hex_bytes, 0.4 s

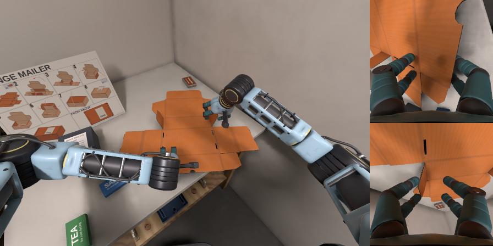R 121 479 480, -17 89 43, -99 -15 -7, 40, tips 18 -28 131, 19 28 131, -19 28 131, -19 -28 131. L -56 533 275, -4 85 53, 6 53 -85, 58, tips 19 37 131, 19 -37 131, -19 -37 131, -19 37 131. Base. Head -6 48. Camera 570, 0 75 67, 100 0 0

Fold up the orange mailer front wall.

A5EA49952945AC37A4A3D8008008008008008008008008008008008007F77FE8038008008007B4800800800800800800800800800800800800800800800800800
